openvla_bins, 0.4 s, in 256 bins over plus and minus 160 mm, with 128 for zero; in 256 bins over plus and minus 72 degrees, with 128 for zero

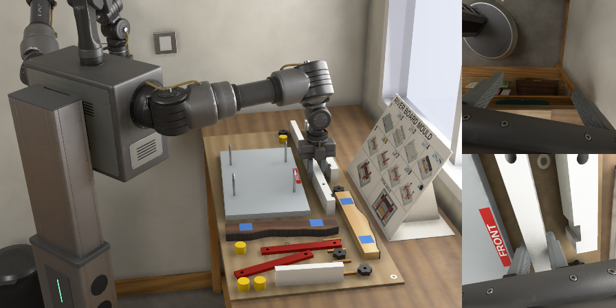R 273 68 2025, 4 89 45, 99 -8 7, 25. L -374 -231 2182, 4 89 45, 10 -46 88, 110. Base. Camera 1904, -4 -89 -45

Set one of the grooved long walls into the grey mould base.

101 72 103 129 128 128 0 128 128 128 128 128 128 255 128 128 128
